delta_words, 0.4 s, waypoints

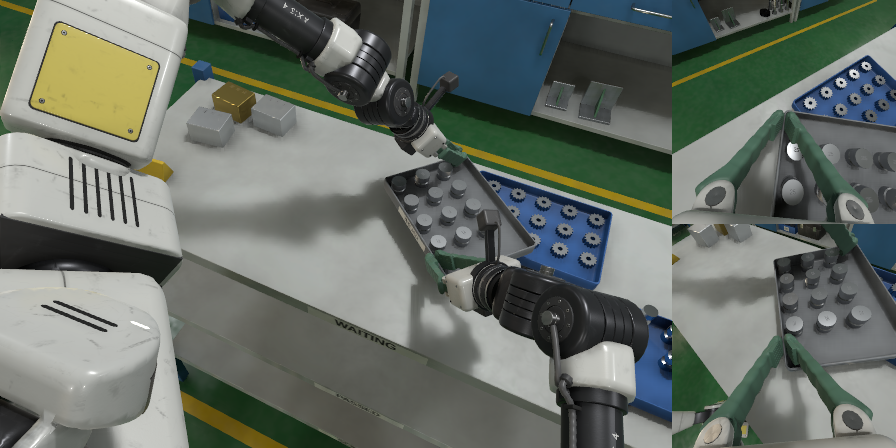R 169 698 463, -29 67 69, 93 1 38, 2. L 236 694 711, 64 73 26, 37 0 -93, 2. Camera 767, 0 79 61, 100 0 0

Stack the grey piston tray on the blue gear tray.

R right 71 up 6 away 12 cw 11 close 2 L right 117 up 8 near 2 cw 11 tipright 1 close 2
